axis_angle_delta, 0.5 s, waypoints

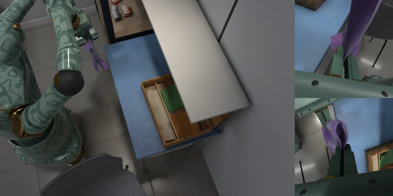R 503 8 269, 30 -3 -95, 95 -10 31, 3. L 507 30 101, 6 -88 -47, -100 -7 1, 5. Base. Camera 437 -703 1144, 18 35 -92, 89 -45 0

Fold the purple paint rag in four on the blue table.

right position: 0.0 0.0 0.0; gripper: 0.0
left position: 0.0 0.0 -1.5; rotation: 0.20 -0.94 0.29 0.1; gripper: 0.7
base: 0.0 0.0 0.0
